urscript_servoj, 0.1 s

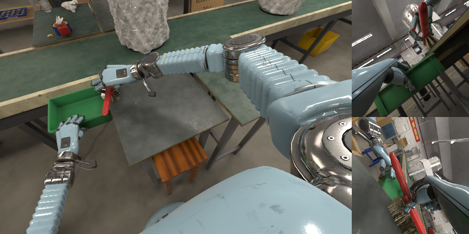R joints 70 46 -80 72 -19 16 65, 669 0 845, 51 11 -85, 19 95 23, 32, tips 17 66 127, 26 114 128, 6 114 128, -10 65 57, -22 62 50. L joints 15 23 -16 75 5 7 21, 628 171 721, 55 -19 -81, -79 18 -58, 0, tips 17 -79 124, 25 -97 128, 6 -95 126, -11 -93 122, -28 -97 106. Torso joints 353. Camera 123 -33 1299, 51 -27 -82, -46 -89 0
servoj([1.2303, 0.7980, -1.3935, 1.2573, -0.3375, 0.2728, 1.1260]) # right
rq_move(181) # right
set_thumb([0.017, 0.066, 0.127]) # right
set_index([0.026, 0.114, 0.128]) # right
set_middle([0.006, 0.114, 0.128]) # right
set_ring([-0.010, 0.065, 0.057]) # right
set_little([-0.022, 0.062, 0.050]) # right
servoj([0.2552, 0.3935, -0.2806, 1.3065, 0.0937, 0.1203, 0.3712]) # left
rq_move(254) # left
set_thumb([0.017, -0.079, 0.124]) # left
set_index([0.025, -0.097, 0.128]) # left
set_middle([0.006, -0.095, 0.126]) # left
set_ring([-0.011, -0.093, 0.122]) # left
set_little([-0.028, -0.097, 0.106]) # left
set_torso([0.353])

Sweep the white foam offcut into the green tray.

servoj([1.2617, 0.7470, -1.4178, 1.2318, -0.3371, 0.2522, 1.1411]) # right
rq_move(216) # right
set_thumb([0.017, 0.081, 0.124]) # right
set_index([0.024, 0.100, 0.125]) # right
set_middle([0.006, 0.100, 0.123]) # right
set_little([-0.021, 0.062, 0.050]) # right
servoj([0.2533, 0.3911, -0.2781, 1.3049, 0.0919, 0.1317, 0.3684]) # left
rq_move(255) # left
set_thumb([0.017, -0.088, 0.121]) # left
set_index([0.023, -0.087, 0.123]) # left
set_middle([0.006, -0.093, 0.125]) # left
set_ring([-0.011, -0.094, 0.122]) # left
set_little([-0.027, -0.094, 0.105]) # left
